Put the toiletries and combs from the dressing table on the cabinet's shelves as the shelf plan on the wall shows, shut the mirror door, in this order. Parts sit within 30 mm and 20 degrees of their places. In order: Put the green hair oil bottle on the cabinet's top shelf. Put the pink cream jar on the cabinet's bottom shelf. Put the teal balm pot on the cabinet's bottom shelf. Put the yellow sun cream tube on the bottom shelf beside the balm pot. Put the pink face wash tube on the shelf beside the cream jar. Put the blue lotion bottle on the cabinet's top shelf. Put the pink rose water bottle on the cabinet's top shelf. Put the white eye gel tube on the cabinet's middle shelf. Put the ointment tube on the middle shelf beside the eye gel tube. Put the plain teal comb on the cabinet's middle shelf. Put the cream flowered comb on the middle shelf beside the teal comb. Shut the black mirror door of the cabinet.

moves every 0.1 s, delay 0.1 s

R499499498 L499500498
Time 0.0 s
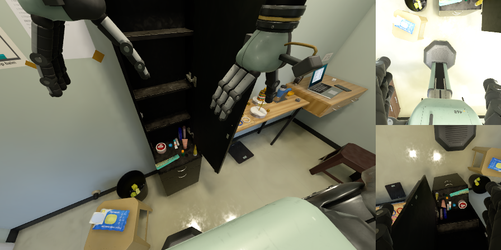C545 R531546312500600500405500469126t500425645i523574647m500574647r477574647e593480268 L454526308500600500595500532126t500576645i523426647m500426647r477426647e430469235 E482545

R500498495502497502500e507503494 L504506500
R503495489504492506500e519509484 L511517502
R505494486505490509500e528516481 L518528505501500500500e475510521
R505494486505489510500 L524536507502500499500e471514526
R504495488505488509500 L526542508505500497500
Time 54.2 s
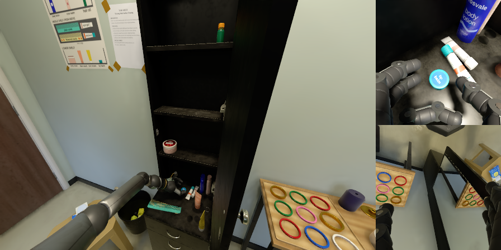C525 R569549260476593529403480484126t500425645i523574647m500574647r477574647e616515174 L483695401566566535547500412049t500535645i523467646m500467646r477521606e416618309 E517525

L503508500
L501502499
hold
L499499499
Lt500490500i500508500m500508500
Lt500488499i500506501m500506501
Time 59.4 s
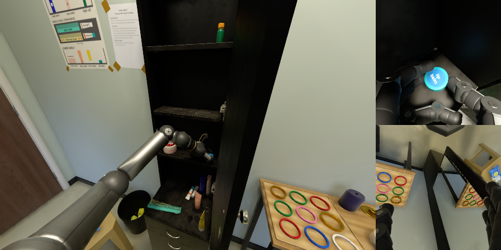C525 R569549260476593529403480484126t500425645i523574647m500574647r477574647e615515174 L526621398567567531542500409028t500521644i523485646m500474649r477521606e429596326 E517525

L498500497
L498500497
L499501498
L499502499
L499503499
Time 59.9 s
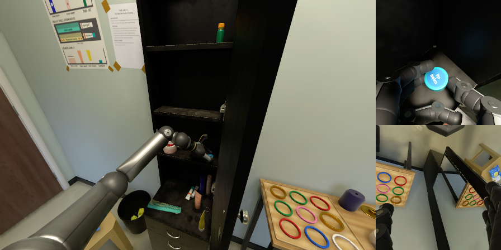C525 R569549260476593529403480484126t500425645i523574647m500574647r477574647e615515174 L525622397567567531542500409028t500521644i523485646m500474649r477521606e428597325 E517525

L499504499
L500505499
L499499499
hold
hold
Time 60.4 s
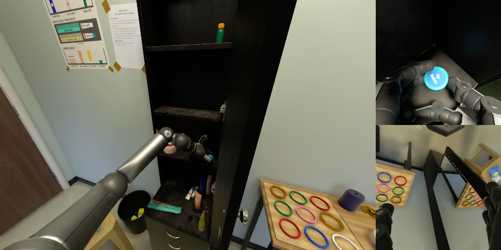C525 R569549260476593529403480484126t500425645i523574647m500574647r477574647e616515174 L525623397567567531542500409028t500521644i523485646m500474649r477521606e428598325 E517525

hold
hold
hold
L500499499t500507500i500493500m500496500
Lt500513500m500491500
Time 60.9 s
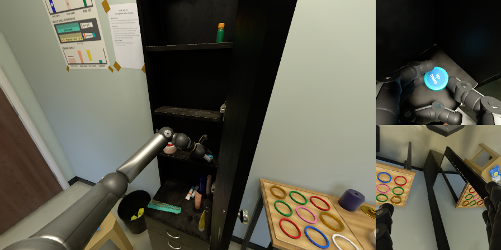C525 R569549260476593529403480484126t500425645i523574647m500574647r477574647e615515174 L525623397567567531542500409028t500521644i523485646m500474649r477521606e428598325 E517525

Lt500513500i500493500m500491500
Lt500514500i500492500m500493499
Lt500506500i500491500m500498498
Lt500502501i500491500
Li500492500m500502498
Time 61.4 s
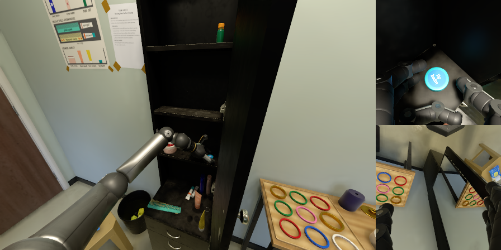C525 R569549260476593529403480484126t500425645i523574647m500574647r477574647e615515174 L525623397567567531542500409051t500535644i523473646m500466648r477521606e428598325 E517525

Li500495500m500501499
hold
hold
L490491495
L481482491
L474479487
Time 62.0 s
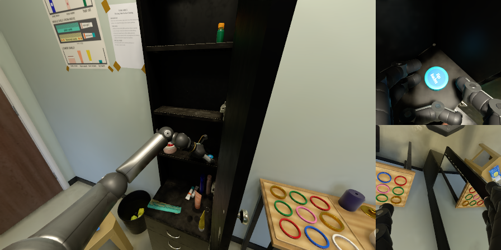C525 R569549260476593529403480484126t500425645i523574647m500574647r477574647e615515174 L524622396567567531542500409049t500535645i523467646m500467647r477521606e426598325 E517525

L471481483500501500500
L473486483500503499500
L478491485501504499500e476497494
L487496490e484497496
Le494497499
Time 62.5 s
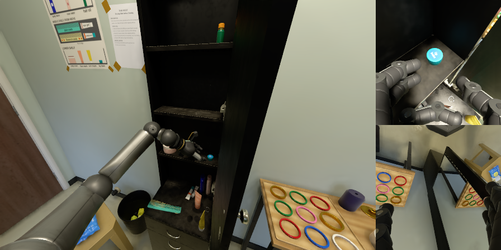C525 R569549260476593529403480484126t500425645i523574647m500574647r477574647e616515174 L511613388569566530540501408049t500535645i523467646m500467647r477521606e414597322 E517525

hold
hold
L489499492500503499500t500499500i500501500m500501500r500483523
L478500483500506498500t500502500i500498500m500498500r500451539
L470507475501509497500
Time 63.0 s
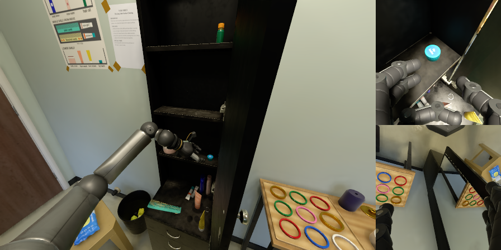C525 R569549260476593529403480484126t500425645i523574647m500574647r477574647e615515174 L508613386569566528537501407049t500534645i523467646m500467647r477519611e410596321 E517525

L468516469502512496500r500461519
L471527469503514496500r500478506
L478536471503515495500r500489502
L484543473502515495500
L488546476501515495500
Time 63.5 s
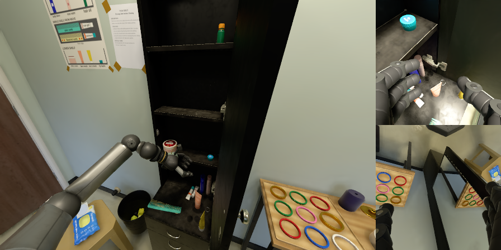C525 R569549260476593529403480484126t500425645i523574647m500574647r477574647e616515174 L494624371578560514516502401052t500536645i523466646m500466647r477467647e394603308 E517525

L491547478500515495500
L493548479499514496500
L495549479499513496500
L497549481499511495500
L499551482498510496500
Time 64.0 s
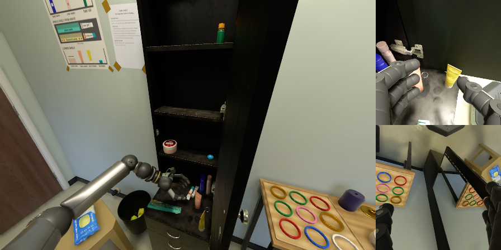C525 R569549260476593529403480484126t500425645i523574647m500574647r477574647e616515174 L489650359584553492489502401053t500536645i523466646m500466647r477466647e392610301 E517525

L501550484498509497500
L505548487499507497500
L508545490499504498500
L510538494
L509531496
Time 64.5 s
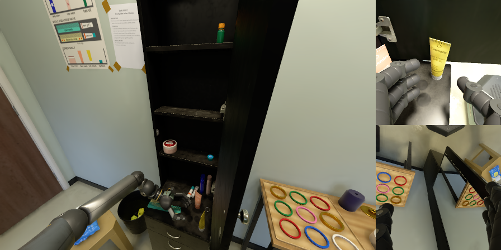C525 R569549260477593529403480484126t500425645i523574647m500574647r477574647e616515174 L491677351586547478475500403053t500536645i523466646m500466647r477466647e402616303 E517525

L505517498
L502506499
hold
hold
L512506497
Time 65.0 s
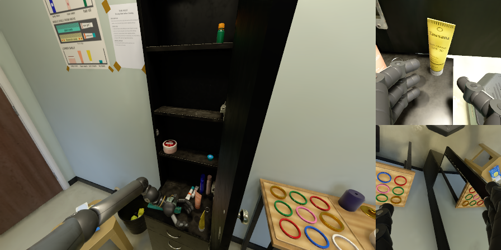C525 R569549260477593529403480484126t500425645i523574647m500574647r477574647e616515174 L494686350586547478475500403053t500536645i523466646m500466647r477466647e407618304 E517525

L526513495
L532515493
L529515494501500501500
L523513494
L517509495
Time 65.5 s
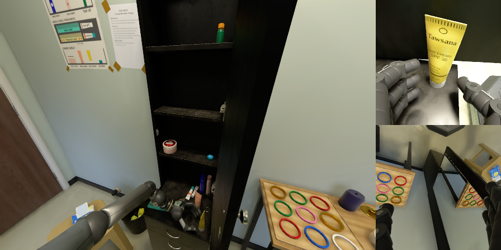C525 R569549260476593529403480484126t500425645i523574647m500574647r477574647e615515174 L505692348585547478475500403053t500536645i523466646m500466647r477466647e416622305 E517525

L509505497500500500500
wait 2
L499499499
Lt500498500i500501500m500502500r500502500
Lt500495500i500505500m500506500r500505500
Lt500491500i500508500m500509500r500509500
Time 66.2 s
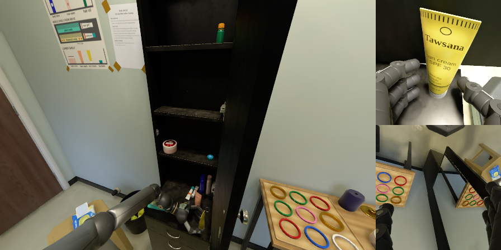C525 R569549260476593529403480484126t500425645i523574647m500574647r477574647e616515174 L510695347585548478475500403052t500536645i523466646m500466647r477466647e420623305 E517525

Lt500489500i500511500m500511500r500511500
Lt500488500i500512500m500512500r500512500
Lt500489500i500511500m500506500r500510500
Lt500498500i500505500m500506500r500505500
Lt500498499i500501500m500503499r500500499
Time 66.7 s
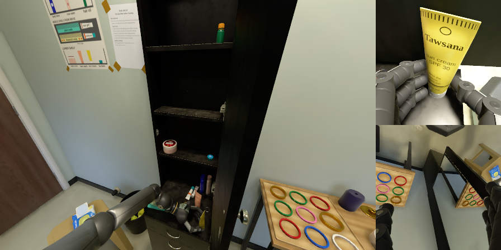C525 R569549260476593529403480484126t500425645i523574647m500574647r477574647e616515174 L510695347585548478475500403030t500525645i523477647m500478647r477479647e420623305 E517525

Lt500494497i500503498m500505498r500500499
Lt500489497i500504498m500506498r500502499
Lt500488496i500505498r500503499
Lt500490497m500507498
Li500506499
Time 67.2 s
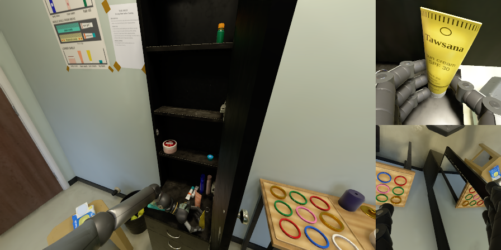C525 R569549260476593529403480484126t500425645i523574647m500574647r477574647e616515174 L510695347585548478475500403028t500524645i523477647m500478647r477482646e420623305 E517525

Lm500508498
hold
L500497499
L499486499500499500500
L499472499500497500500
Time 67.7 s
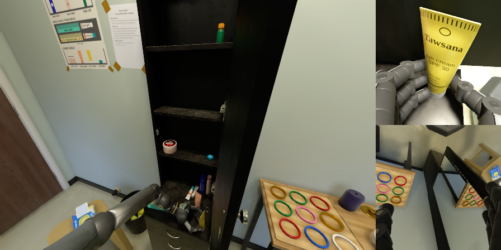C525 R569549260476593529403480484126t500425645i523574647m500574647r477574647e616515174 L510695347585548478475500403028t500524645i523477647m500478647r477482645e419623305 E517525

L499459500500492500500
L498452501500486499500e462505473
L496450503500482499500
L497453504500481499500
L498458507500481499500
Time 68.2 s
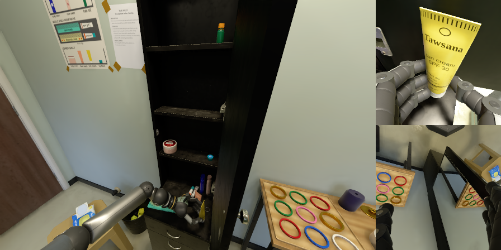C525 R569549260476593529403480484126t500425645i523574647m500574647r477574647e616515174 L509674348587548494494500400028t500524645i523477647m500478647r477482645e403625293 E517525

L497463508500482499500
L496465510500482499500
L497466510500481499500
L497468511500481500500
L497470512500481500500
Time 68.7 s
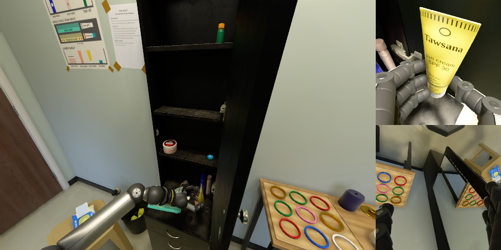C525 R569549260476593529403480484126t500425645i523574647m500574647r477574647e616515174 L508654354584548525529500404028t500524645i523477647m500478647r477482645e395627283 E517525

L497471513500481499500
L497471513500481499500
L496472514500482500500
L496472515500482500500
L497473515500481500500
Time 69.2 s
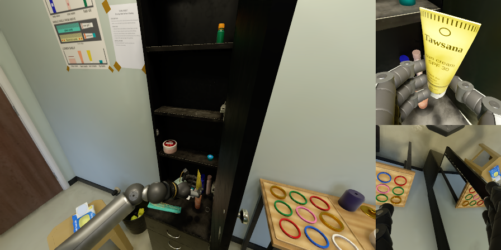C525 R569549260476593529403480484126t500425645i523574647m500574647r477574647e616515174 L506639362570547553560500420028t500524645i523477647m500478647r477482645e397630281 E517525

L497473516500481500500e519505512
L497473517500481500500e522504515
L497472520501481500500e531508513
L497472522500481500500e536508513
L499474524500481500500e526496523
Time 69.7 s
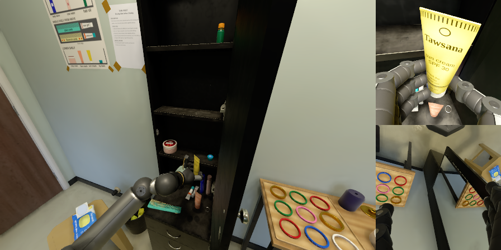C525 R569549260477593529403480484126t500425645i523574647m500574647r477574647e615515174 L504624372548547574584500446028t500524645i523477647m500478647r477483645e409633287 E517525

L500476528500481501500i500507498r500501500e511479537
L501478532500481501500e505465548
L503484538500482500500
L504491541500483500500
L505497539501486500500
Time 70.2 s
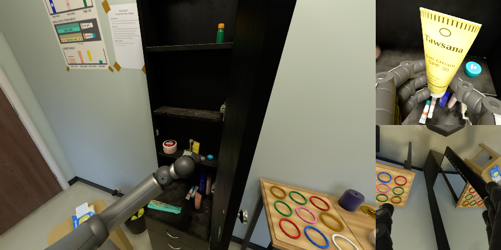C525 R569549260477593529403480484126t500425645i523574647m500574647r477574647e616515174 L504613389519548586598500479028t500524645i523477647m500478647r477483646e418622306 E517525

L505502533501490500500e517479521
L504508523e513492509
L503512512500499499500
L500508505
hold
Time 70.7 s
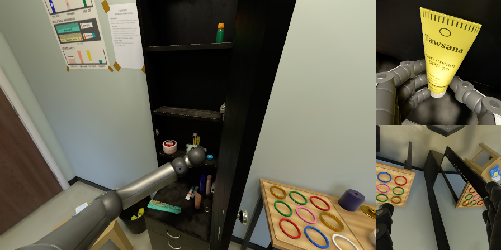C525 R569549260476593529403480484126t500425645i523574647m500574647r477574647e615515174 L506616405505547588600500494028t500524645i523477647m500478647r477483646e424611316 E517525

hold
hold
L499500498
L498500497
L498500496
L498500496
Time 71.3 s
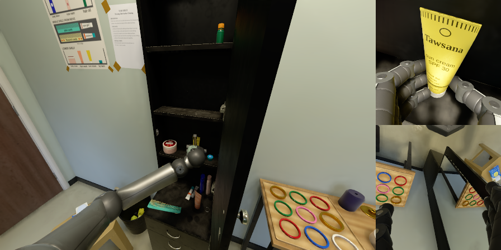C525 R569549260476593529403480484126t500425645i523574647m500574647r477574647e615515174 L506617405505547588600499494028t500524645i523477647m500478647r477483646e424612316 E517525

L498501496
L499502497
L499503499
L499504500
L499504499
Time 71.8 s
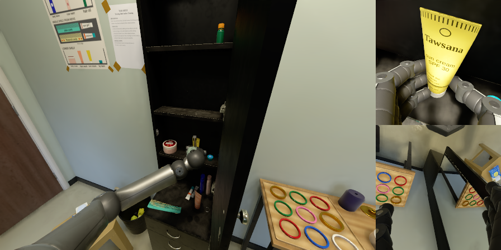C525 R569549260476593529403480484126t500425645i523574647m500574647r477574647e616515174 L506618404505547588600499494028t500524645i523477647m500478647r477483646e423612316 E517525

L500504499
L499499499
hold
hold
hold
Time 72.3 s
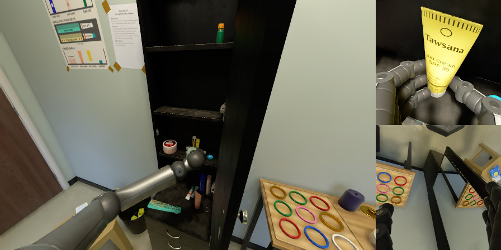C525 R569549260476593529403480484126t500425645i523574647m500574647r477574647e616515174 L505619404505547588600499494028t500524645i523477647m500478647r477483646e423612316 E517525

hold
hold
L500499499t500495499i500504499m500505499
Lt500499500i500501500m500501500r500501500
Lt500501500i500499500m500499500r500499500
hold
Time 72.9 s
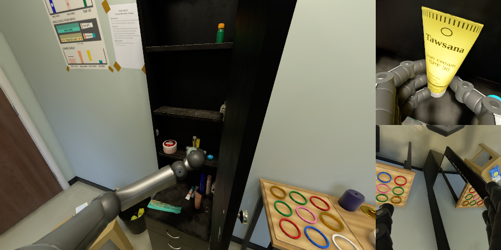C525 R569549260476593529403480484126t500425645i523574647m500574647r477574647e616515174 L506618404505547588600499494029t500524645i523477647m500477647r477483646e423612316 E517525

Lt500501500i500499500m500499500r500498500
Lt500501500i500499500m500499500r500498500
Lt500504500i500496500m500496500r500495500
Lt500509500i500493500m500492500r500489501
Lt500510500i500491500m500490499r500487501
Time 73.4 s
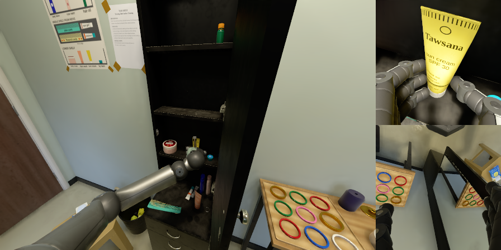C525 R569549260476593529403480484126t500425645i523574647m500574647r477574647e616515174 L506619404505547588600499494033t500526645i523475647m500475648r477480646e423612316 E517525

Lt500507500m500493499
Lr500494500
Lr500497500
hold
hold
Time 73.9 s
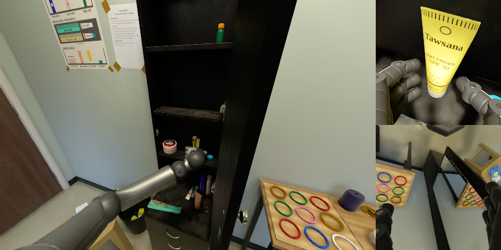C525 R569549260476593529403480484126t500425645i523574647m500574647r477574647e616515174 L506618404505547588600499494051t500535645i523466647m500466647r477467647e423612316 E517525

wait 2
L499495496
L498486487
L495480476500501500500
L491484463500505500500
L487495456500510500500
L484511457500514500500
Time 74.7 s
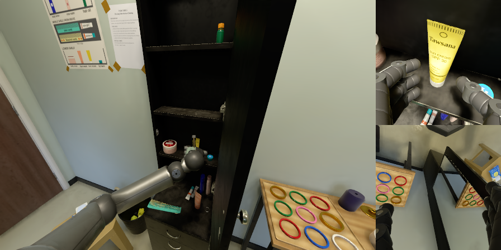C525 R569549260476593529403480484126t500425645i523574647m500574647r477574647e615515174 L504612394508547588600499491051t500535645i523466647m500466647r477467647e419614313 E517525

L483524462501517499500e470539444
L483533468502518498500e468533438
L483540472504518498500e461517443
L485546474505516497500e452500453
L488548476506513496500
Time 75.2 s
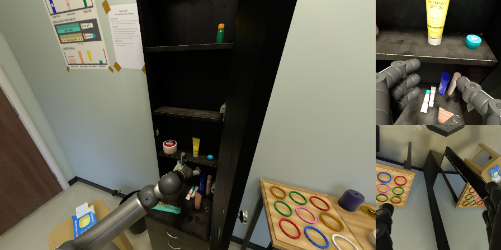C525 R569549260476593529403480484126t500425645i523574647m500574647r477574647e616515174 L497626375536545582592498461051t500535645i523466647m500466647r477467647e402630285 E517525

L491551480508509496500
L495553483509506496500
L501554487509503497500
L507553491507501498500e515516481
L511551495504500499500
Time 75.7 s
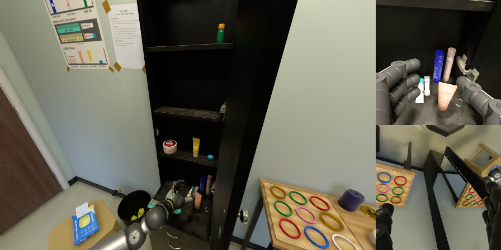C525 R569549260476593529403480484126t500425645i523574647m500574647r477574647e616515174 L494654365552531580584499446051t500535645i523466647m500466647r477467647e391631266 E517525

L513546498
L513539499
L510530500
L506516499
hold
